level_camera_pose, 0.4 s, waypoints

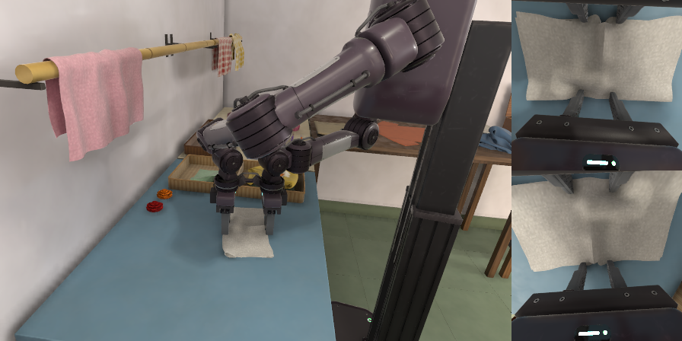R 68 533 813, 1 100 0, -6 0 100, 38. L -57 533 808, 0 100 0, 1 0 -100, 48. Base. Camera 547, 2 40 91, 100 -6 0
R517633453501600500494500600038 L486633452500600500501500400048 B500500500

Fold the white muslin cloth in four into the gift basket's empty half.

R517634453502600501494499600038 L486634453500600500501500400038
